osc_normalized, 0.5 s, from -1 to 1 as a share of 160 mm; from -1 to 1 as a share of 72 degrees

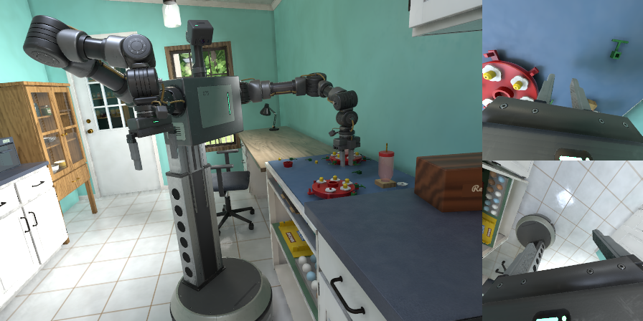R 316 -470 309, 0 0 -100, 0 -100 0, 110. L 580 341 99, 0 0 -100, 59 81 0, 31. Base. Camera 970 -914 481, -61 75 -25, 79 60 -10

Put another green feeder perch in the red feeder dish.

[0.000, 0.000, 0.000, 0.000, 0.000, 0.000, -1.00, 0.090, 0.649, -0.120, -0.001, 0.002, 0.035, 0.44, 0.000, 0.000, 0.000]
